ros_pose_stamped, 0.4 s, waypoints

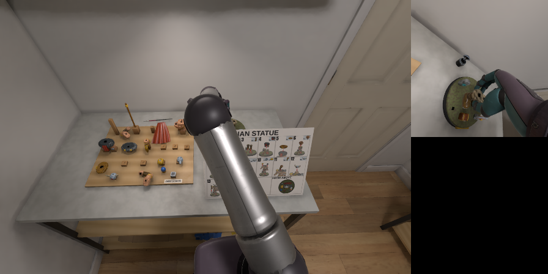R 719 53 123, -6 -25 -97, 97 -24 0, 24, tips 14 27 124, 25 65 125, 6 67 125, -10 43 56, -22 42 51. Base. Camera 22 152 759, 66 -2 -75, -3 -100 0
pose: {position: {x: 0.7195, y: 0.0530, z: 0.1234}, orientation: {x: 0.780, y: 0.612, z: -0.103, w: 0.081}}
gripper: {position: 0.0242}
thumb: {thumb_x: 0.0142, thumb_y: 0.0270, thumb_z: 0.1239}
index: {index_x: 0.0247, index_y: 0.0655, index_z: 0.1253}
middle: {middle_x: 0.0057, middle_y: 0.0671, middle_z: 0.1245}
ring: {ring_x: -0.0103, ring_y: 0.0429, ring_z: 0.0558}
little: {little_x: -0.0220, little_y: 0.0420, little_z: 0.0511}
base: {forward: 0.0000, left: 0.0000, turn_left: 0.000}

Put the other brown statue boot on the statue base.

pose: {position: {x: 0.7325, y: 0.0186, z: 0.1074}, orientation: {x: 0.785, y: 0.606, z: -0.104, w: 0.079}}
gripper: {position: 0.0105}
thumb: {thumb_x: 0.0168, thumb_y: 0.0508, thumb_z: 0.1160}
index: {index_x: 0.0220, index_y: 0.0516, index_z: 0.1209}
middle: {middle_x: 0.0057, middle_y: 0.0570, middle_z: 0.1208}
ring: {ring_x: -0.0100, ring_y: 0.0423, ring_z: 0.0558}
little: {little_x: -0.0213, little_y: 0.0412, little_z: 0.0507}
base: {forward: 0.0000, left: 0.0001, turn_left: 0.000}
